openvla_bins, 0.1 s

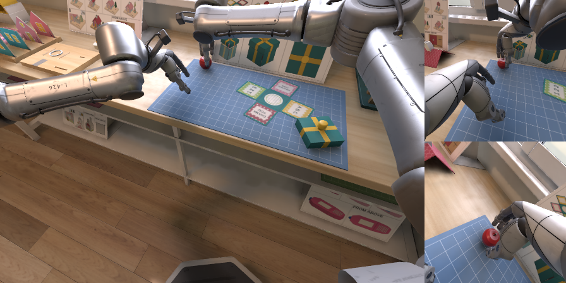R -25 -306 702, 0 63 78, -9 -77 63, 56, tips 13 14 134, 25 87 136, 6 87 135, -11 86 131. L -78 -188 602, 57 46 68, 15 76 -64, 46, tips 12 -8 133, 16 -93 134, 7 -47 80, -11 -43 71. Base. Head -5 51. Camera 398, 0 -63 -78

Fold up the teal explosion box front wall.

128 122 120 128 128 128 147 128 128 128 128 128 128 128 128 128 128 128 128 128 128 128 128 128 128 112 128 128 128 128 128 128 128 128 128 128 128 128 128 128 128 128 128
